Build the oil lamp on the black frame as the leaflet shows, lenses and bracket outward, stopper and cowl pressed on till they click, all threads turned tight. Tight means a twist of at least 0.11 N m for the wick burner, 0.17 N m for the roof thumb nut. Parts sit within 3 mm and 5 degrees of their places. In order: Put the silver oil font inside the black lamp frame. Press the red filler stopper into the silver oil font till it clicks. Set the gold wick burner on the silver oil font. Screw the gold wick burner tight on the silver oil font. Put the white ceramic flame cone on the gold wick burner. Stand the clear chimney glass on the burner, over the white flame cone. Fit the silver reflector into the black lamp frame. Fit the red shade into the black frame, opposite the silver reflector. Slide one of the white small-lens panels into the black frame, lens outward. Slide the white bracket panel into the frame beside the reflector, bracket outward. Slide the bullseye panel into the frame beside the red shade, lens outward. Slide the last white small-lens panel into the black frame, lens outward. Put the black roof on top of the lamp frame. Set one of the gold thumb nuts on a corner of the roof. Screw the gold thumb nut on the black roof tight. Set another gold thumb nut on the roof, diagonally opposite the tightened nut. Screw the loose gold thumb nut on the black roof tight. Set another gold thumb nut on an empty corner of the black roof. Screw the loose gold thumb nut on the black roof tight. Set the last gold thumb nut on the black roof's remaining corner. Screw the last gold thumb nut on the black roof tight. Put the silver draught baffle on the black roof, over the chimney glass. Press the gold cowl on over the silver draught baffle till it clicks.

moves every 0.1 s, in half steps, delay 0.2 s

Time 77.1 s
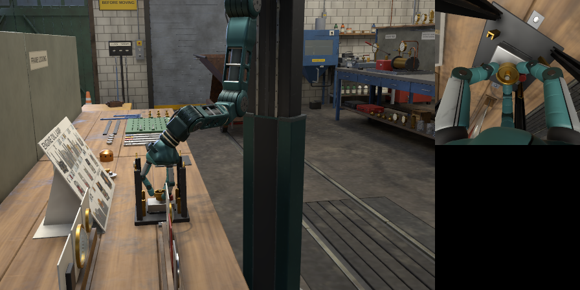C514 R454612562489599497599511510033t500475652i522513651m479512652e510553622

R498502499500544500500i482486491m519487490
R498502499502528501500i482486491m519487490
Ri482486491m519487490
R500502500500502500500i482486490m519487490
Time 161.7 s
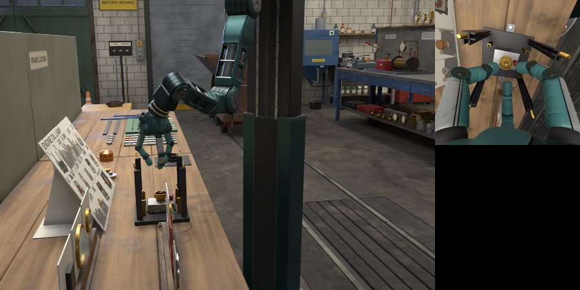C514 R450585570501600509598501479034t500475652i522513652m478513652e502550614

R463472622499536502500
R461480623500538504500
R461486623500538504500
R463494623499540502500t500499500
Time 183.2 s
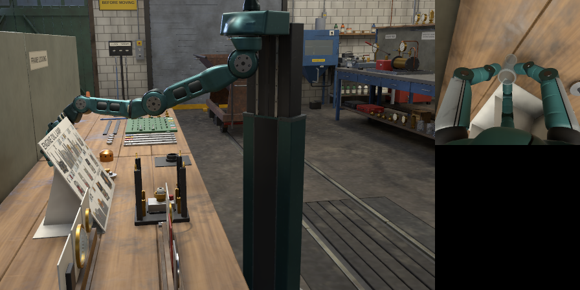C514 R349609637483598497596517520027t500479651i518511652m480511651e443556641

R571434577
R576436584501504498500
R575438586
R575438586500504496500
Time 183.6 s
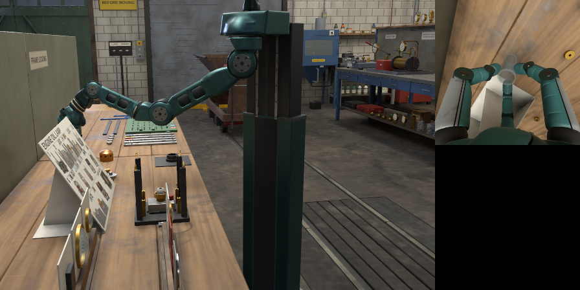C514 R363593654482598498597518518027t500479651i518511652m480511651e449567649

R577438587502506496500
R577438587501506498500
R575438586499506497500
R575436586500508496500
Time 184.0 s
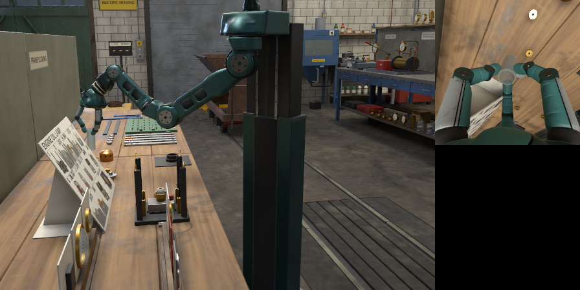C514 R379579673482598500597517515027t500479651i518511652m480511651e454569661

R577436587502510496500
R577436587501510498500
R574438585499510497500
R567444576499508497500
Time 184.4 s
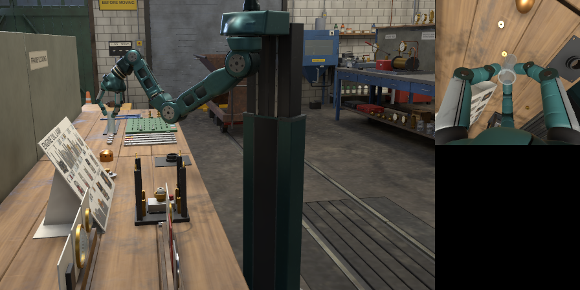C514 R395566693483599501598517508027t500479651i518511652m480511651e456565674

R556452562501508498500
R532472536
R510492511
hold
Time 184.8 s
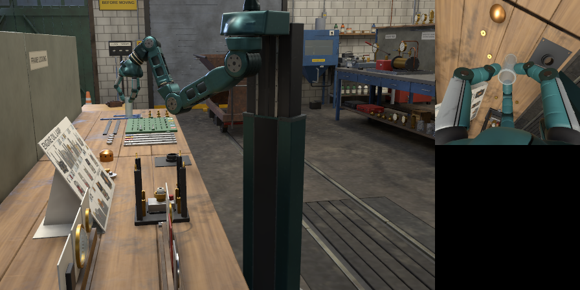C514 R406556706484599502599516503027t500479651i518511652m480511651e459559685

hold
hold
hold
B500500504
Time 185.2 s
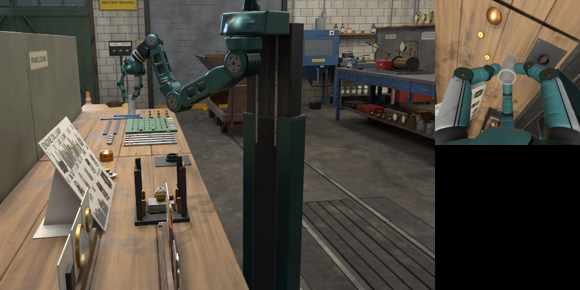C514 R406556706485599502599515503027t500479651i518511652m480511651e459559685

B500500511
B500500519
B500500526
R499500497 B500500534
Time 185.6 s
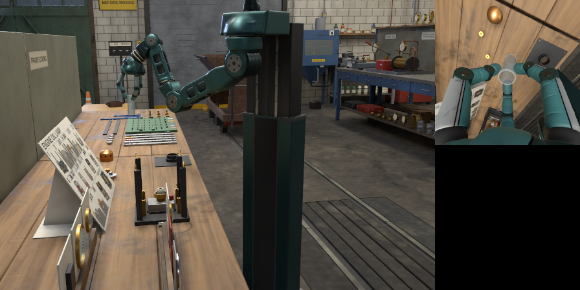C514 R405556704485599502599515505027t500479651i518511652m480511651e459559683

B500500541
B500500547
R501498498 B500500552
B500500558
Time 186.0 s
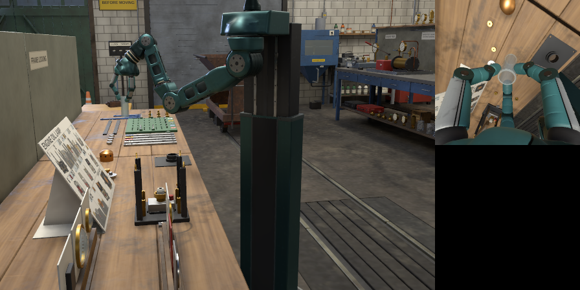C514 R401556689485599500598515515027t500479651i518511652m480511651e456559674

R501498498 B500500564
B500500568
R501500498 B500500573
B500500576
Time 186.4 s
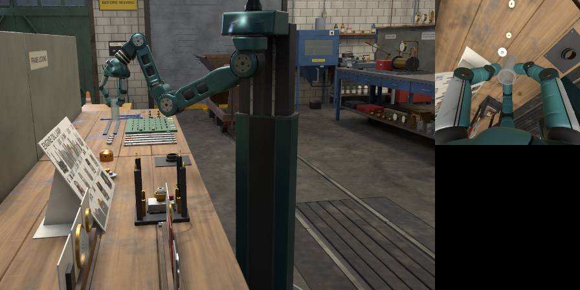C514 R396556664485599497593515533027t500479651i518511652m480511651e453559658

B500500578
B500500581
B500500582
B500500582
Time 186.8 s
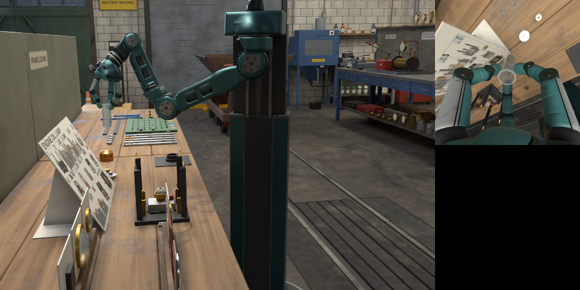C514 R399556627486599493581515557027t500479651i518511652m480511651e454559639

B500500583
B500500583
B500500581
B500500578
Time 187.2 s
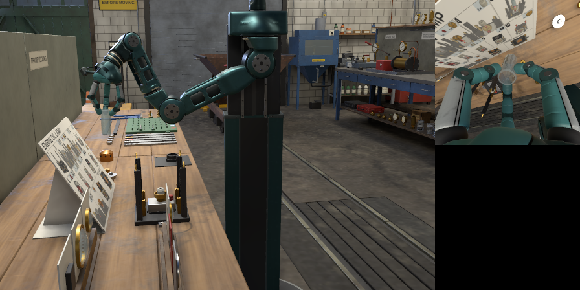C514 R408556598488599490567515573027t500479651i518511652m480511651e461559619

B500500575
B500500572
B500500568
B500500564
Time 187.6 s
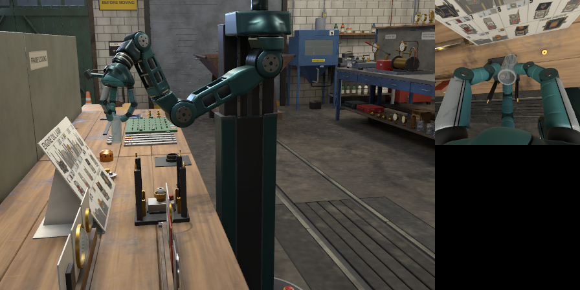C514 R424556570491599488548515587027t500479651i518511652m480511651e470559604

B500500557
B500500552
B500500546
R499500502 B500500539
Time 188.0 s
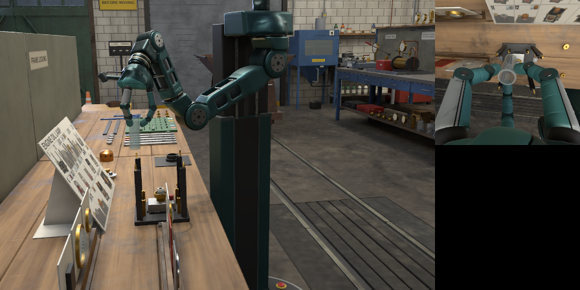C514 R444556549493599486529515595027t500479651i518511652m480511651e481559593

B500500532
B500500525
R499498502 B500500517
B500500510
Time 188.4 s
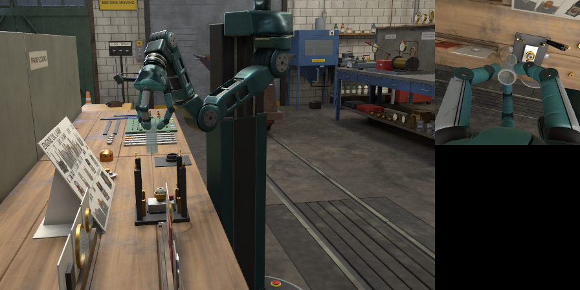C514 R454556541495599486520515597027t500479651i518511652m480511651e487559588

B502500503
R497500501t500509497i487493494m512492495 B507500500
B517500499
Rm512492495 B527500499
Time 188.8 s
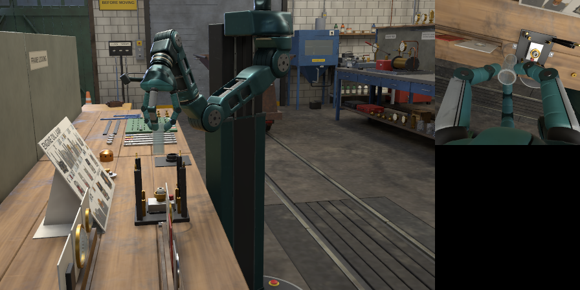C514 R457556539495599485517515597027t500479651i518511652m480511651e489559586

Rm512492494 B536500499
B545500499
Rm512492494 B552500499
Rm512492494 B558500499
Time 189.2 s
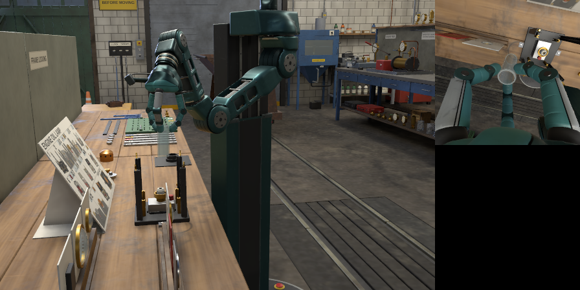C514 R466556527495599485517515597027t500479652i518510652m480511652e498559574

R503500499m512492494 B563500499
Rm512492494 B565500499
Rm512492494 B567500499
Rm512492494 B567500498
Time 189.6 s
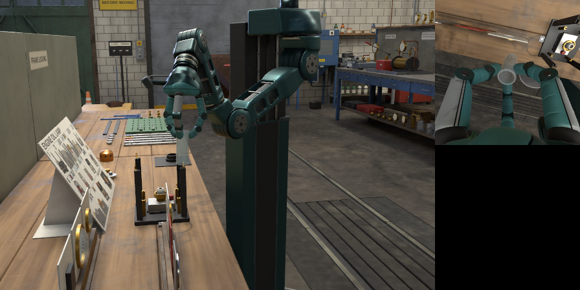C514 R480556508495599485517515597027t500479652i518510652m480511652e514559553

Rm512491494 B566500498
Rm512491494 B563500499
Rm512491494 B559500499
Rm512491494 B553500499
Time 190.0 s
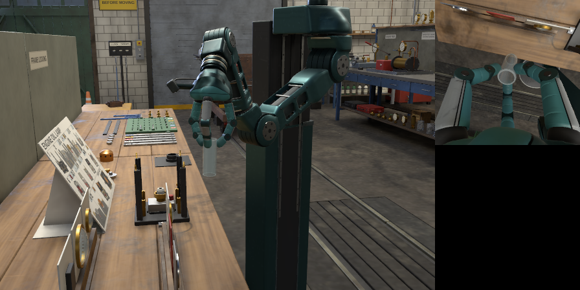C514 R500556482495599485518515597027t500479652i518510652m480511652e531559530

Rm512491494 B545500499
Ri488493494m512491494 B537500500
Rm512491494 B528500500
Rm512491494 B518500500
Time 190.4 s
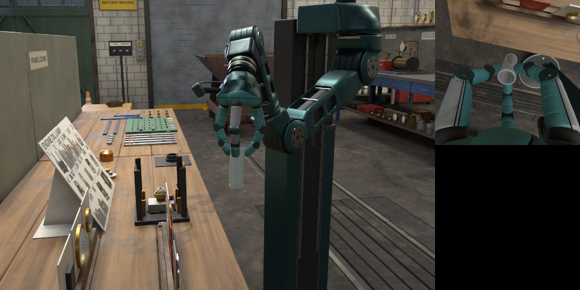C514 R512556466495599486518515597027t500479652i518510652m480511652e543559514

Rm512491494 B508500499
Rm512491494 B501500496
Rm512491494 B499500487
Rm512491494 B500500476
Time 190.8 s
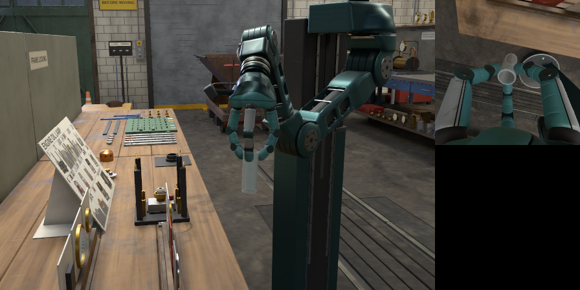C514 R514556462495599486518515597027t500479652i518510652m480511652e546559510

Rm512491494 B500500465
R501500498m512491494 B500500455
Rm512491494 B500500446
Rm512491494 B500500439
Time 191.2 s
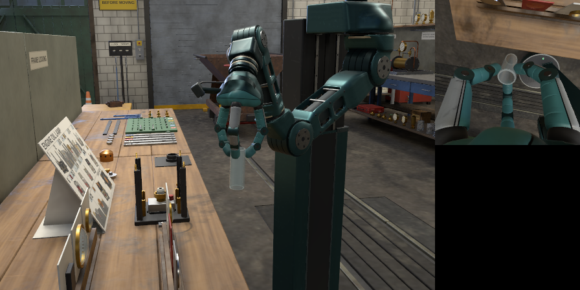C514 R505556469494599486526515595027t500479652i518510652m480511652e539559515

R498498504m511491494 B500500432
Rm511491494 B500500427
R500500500m511491494 B500500424
R500500500m511491494 B500500423
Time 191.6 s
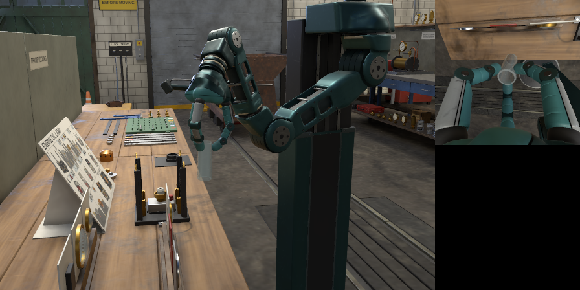C514 R486556489491599487544515588027t500479652i518510652m480511652e528559527

Rm511491494 B500500423
Rm511491494 B500500423
Rm511491494 B500500426
Rm511491494 B500500430
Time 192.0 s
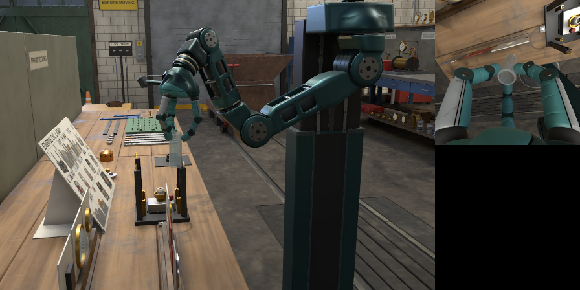C514 R466556520488599490566515574027t500479652i518510652m480511652e518559544

Rm511491494 B500500436
Rm511491494 B500500444
Rm511491494 B500500452
R501500498m511491494 B500500461
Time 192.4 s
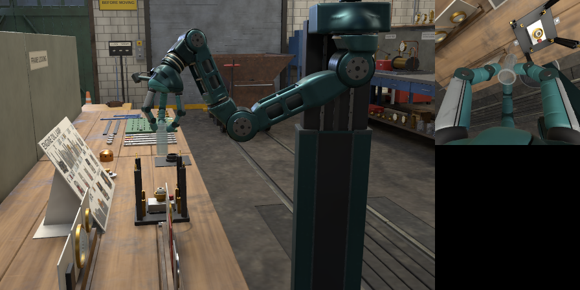C514 R458556546486599493579515559027t500479652i518510652m480511652e513559559

Rm511491494 B500500472
R502500496m511490494 B500500483
R502498496m511490494 B500500493
Rm511490494
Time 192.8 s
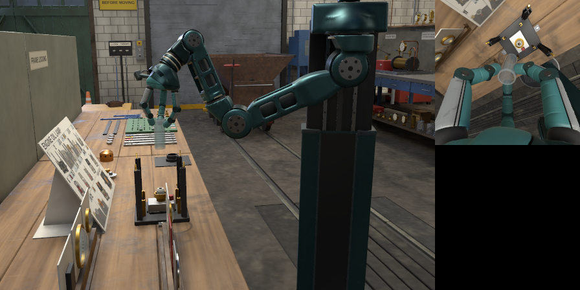C514 R456556557486599494584515552027t500479652i518510652m480511652e512559566

Rm511490494
Rm511490494
R500500500m511490494
Rm511490494
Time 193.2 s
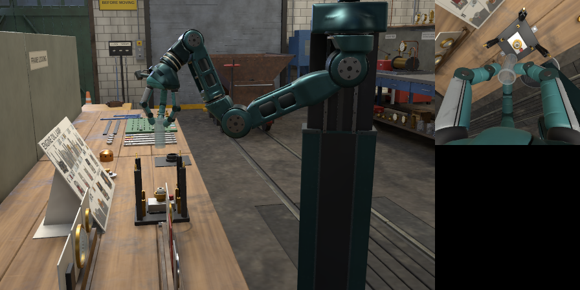C514 R456556558486599494584515551027t500479652i518510652m480511652e512559566

Rm511490494
Rm511490494
Rm511490494
Rm511490494
R499504502m511490494
R499532508m511490494
R496562514498502499500m511490494
R495586517498504499500m511490494
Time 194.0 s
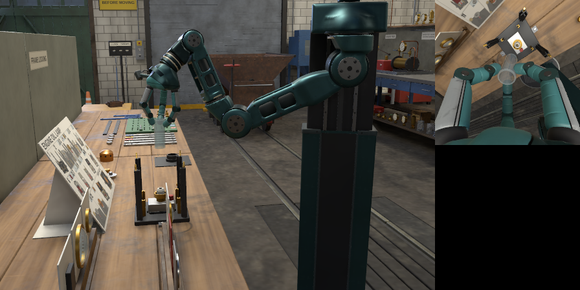C514 R456557558486599494584515552027t500479652i518510652m480511652e513561566

R494598519498504499500m511490494
R495590515m511490494
R498570510497502501500m511490494
R500538504m511490494
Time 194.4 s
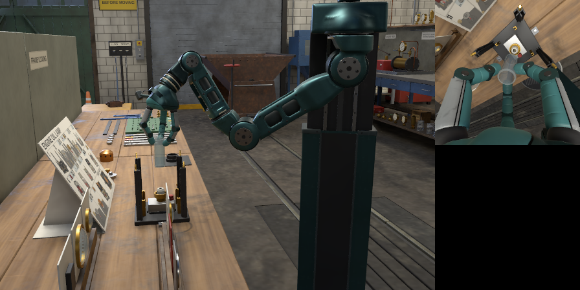C514 R454579562487599493586515549027t500479652i518510652m480511652e521573567

R500512500i489493495m511490494
R500500500502500501500m511490494
Rm511490494
Rm511490494
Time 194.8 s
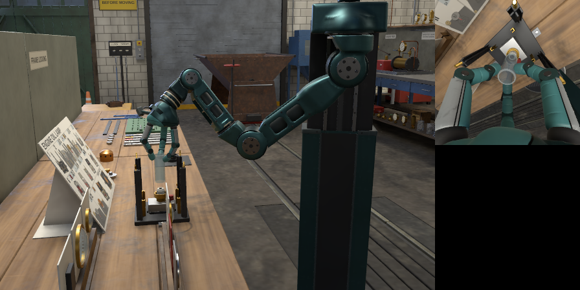C514 R454584563486599492586516548027t500479652i518511652m480511652e524576567

R500500500m511490494
R498510499m511490494
R499524497499500497500m511490494
R501536498m511490494
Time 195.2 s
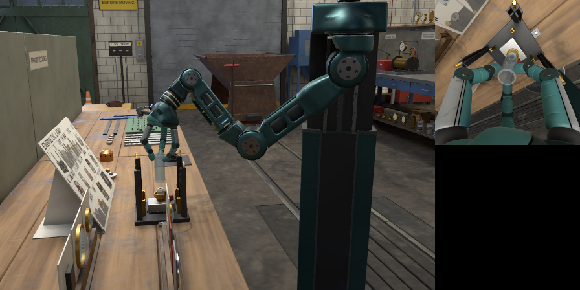C514 R454586563486599493586515549027t500479652i518511652m480511652e524576567

R500540500m511490494
R500534500m511490494
R500524500m511490494
Rm511490494
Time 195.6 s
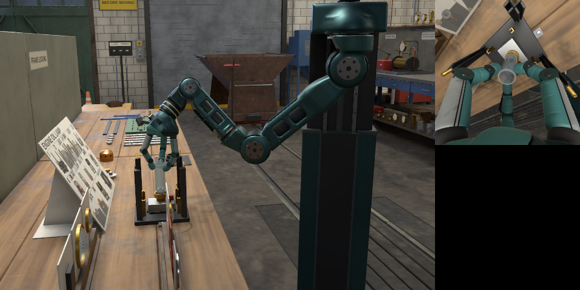C514 R454593563487599492586515549027t500479652i518511652m480511652e527579567

Rm511490494
Rt500510496m511490494
Rm511490494
R500500500m511490494
R500504500m511490494
R501508498m511490494
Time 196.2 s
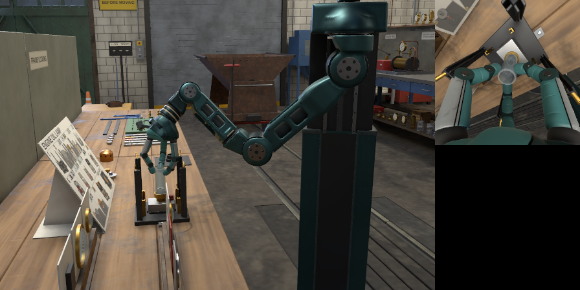C514 R454594563487599493586515549027t500479652i518511652m480511652e528580566

Rm511490494
R500502500m511490494
Rm511490494
Rm511490494
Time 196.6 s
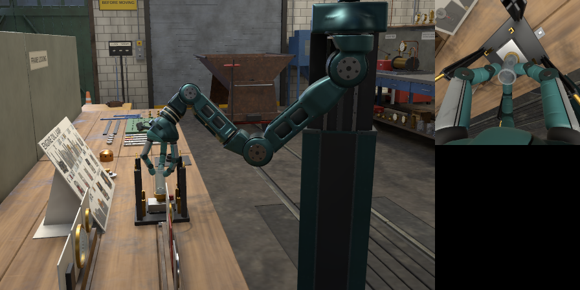C514 R454595562487599493586515549027t500479652i518511652m480511652e528580566

Rt500507497i491495496m509492495
Rt500502499i497498499m503497499
R501498498t500499500i501500500m499500500
Rt500499500i501501500m499501500
R500494500t500498500i502501500m498501500
R500472500t500498500i502501500m498501500
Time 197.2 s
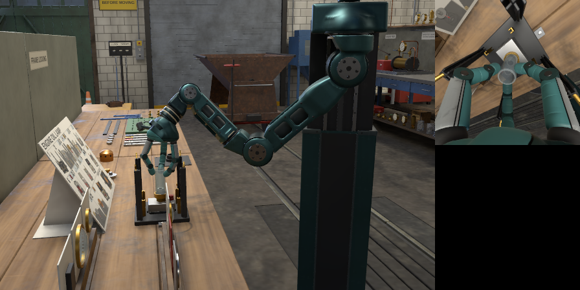C514 R454595562487599492586515549030t500477652i520512652m479512652e528580566

R500454500t500496500i504502500m497502500
R500468500t500496500
R500490500i503502500
Rt500498500
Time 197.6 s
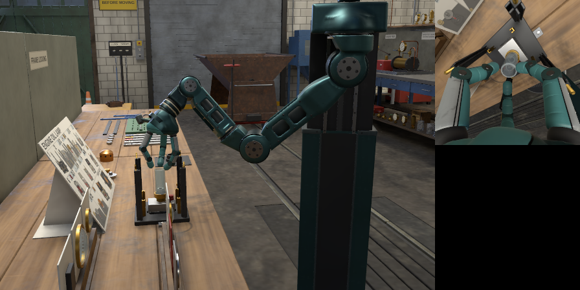C514 R454588562487599492586515549037t500473652i523513652m476514652e525577567

hold
R502496495t500502500i498499500m502499500
R506482468502494501500t500504500i496498500m504498500
R510470434503488499500t500504500
R514468404503484497500t500501499i498499499m502499499
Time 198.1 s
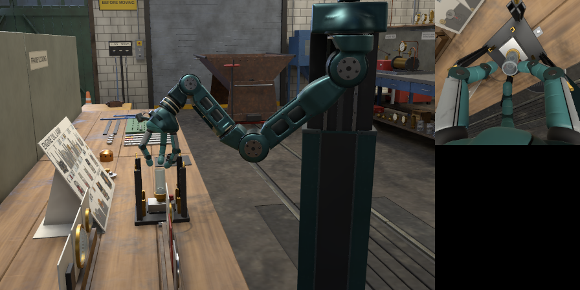C514 R454587560487599493585515550036t500473652i523513652m477513652e525577565

R518470385505480498500t500505498i493496497m507496497
R520474377505478498500t500501500i498499500m501499500
R520474377503478497500t500504499i495497498m505497498
R519478379503478497500t500507498i492495497m509495497
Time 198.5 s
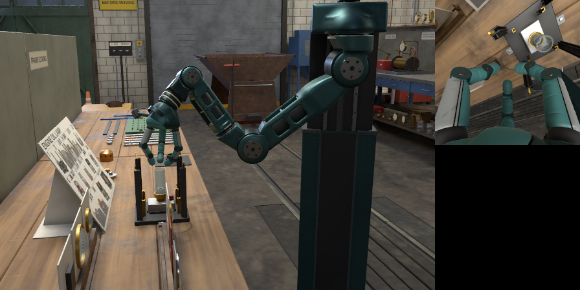C514 R459580533490599495576511564026t500477651i518510651m482511651e522575552

R519482379503478497500t500499501i502501501m498501501
R520486377503478497500t500499501i500500501m499500501
R520490377503478497500t500495502i506504503m493504503
R518494377502478496500t500498501
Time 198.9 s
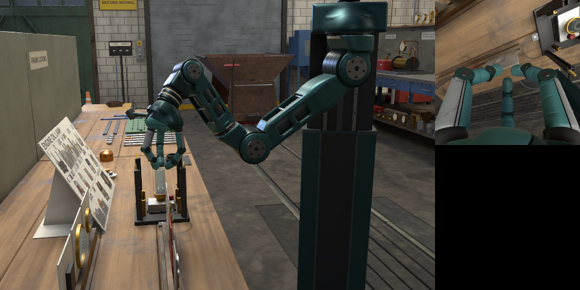C514 R463576509492600496566508575022t500479651i516509651m484509651e521570537

R518498377502480496500
R520504377503482499500
R520506377501482498500
R520510377501482498500
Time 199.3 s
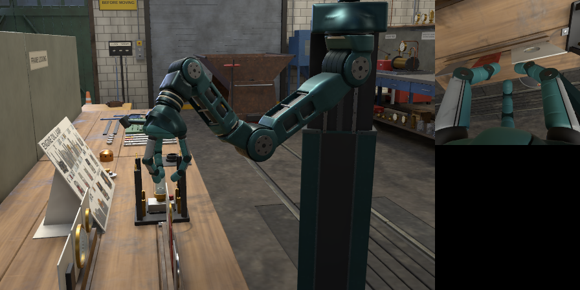C514 R468576482495600498554504584029t500477652i520511652m480512652e523564521

R520514377501482498500
R520518377502484496500
R518518381501486498500
R517516394501488498500
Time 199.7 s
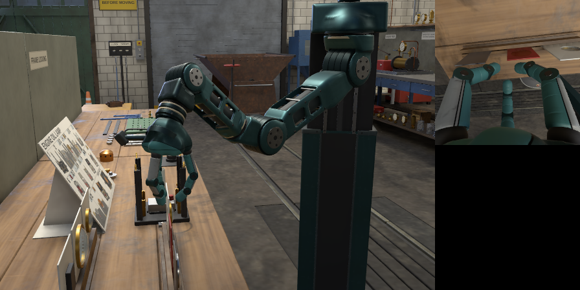C514 R473579455499600500542501591029t500477652i520511652m480512652e526554507

R512514413498490499500
R507508450497494501500
R500502485
hold
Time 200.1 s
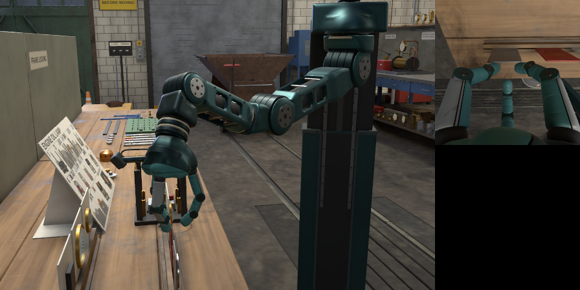C514 R477582437500600501535499594029t500477652i520511652m480512652e529541498

hold
hold
hold
R499530502
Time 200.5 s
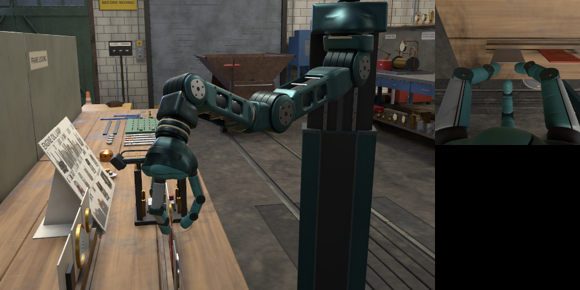C514 R476582437499600500535500594029t500477652i520511652m480512652e529541498

R498558504499500497500
R499564502
R500556500
R502540501
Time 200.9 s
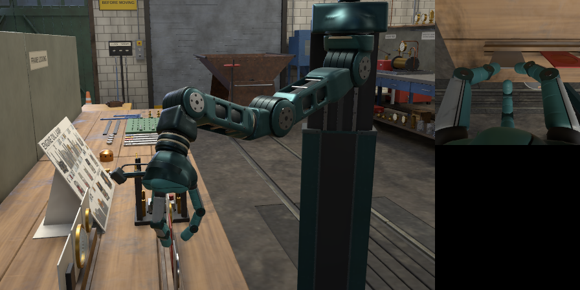C514 R476593437501600500535500594029t500477652i520511652m480512652e529545499

R502526501
R500512500
hold
hold
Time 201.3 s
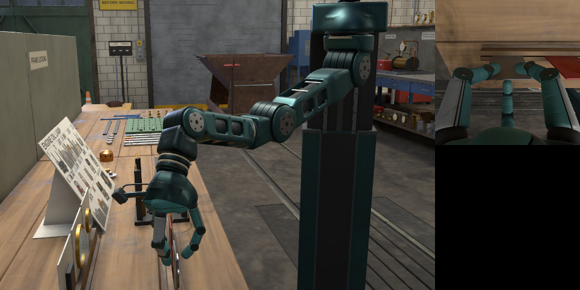C514 R476598437501600500535500594029t500477652i520511652m480512652e530547499

hold
Rt500503500i498499500m502499500
Rt500505500i496498500m504498500
Rt500505500
Rt500505500i496498500m504498500
Rt500505500i496498500m504498500
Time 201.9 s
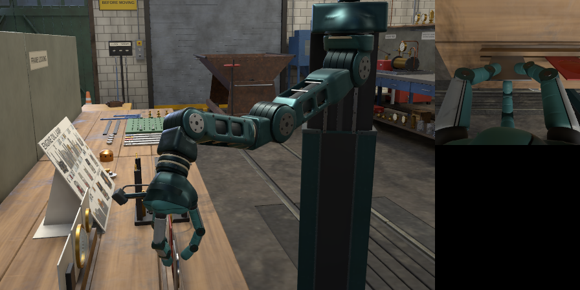C514 R476598437501600500535500594023t500481652i518510652m482510652e530547499

Rt500505500i496498500m504498500
Rt500505500i496497500m504497500
Rt500505500i496497500m504497500
Rt500505500i495497500m501500500
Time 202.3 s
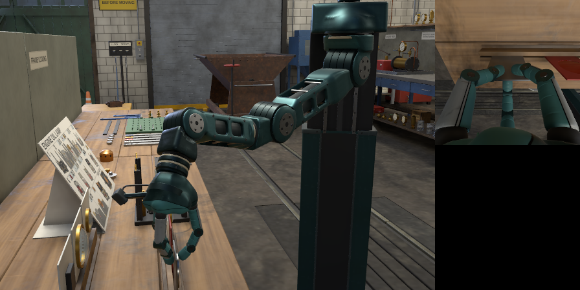C514 R476598437501600500535500594012t500487653i513507653m487508653e530547499

Rt500506500i495497500
Rt500506499i495497499
Ri495497499
Rt500512493i486492491m517490491
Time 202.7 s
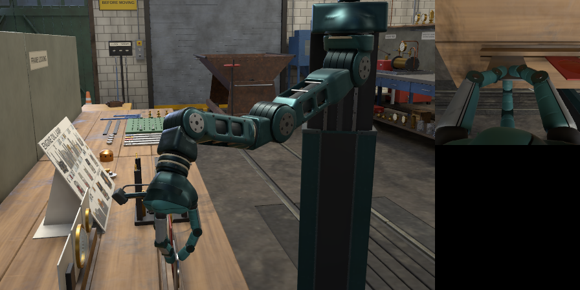C514 R476598437501600500535500594006t500492653i508505653m486508653e530547499

Rt500522485i473485478m530483478
Rt500530477i465480465m538478466
hold
hold
hold
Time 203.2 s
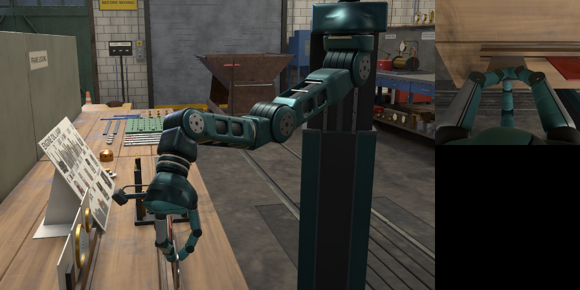C514 R476598437501600500535500594000t500495652i505503651m488507652e530547499

hold
R500496500
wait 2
Rm537479468
hold
R500494500
R499464502
R495430506
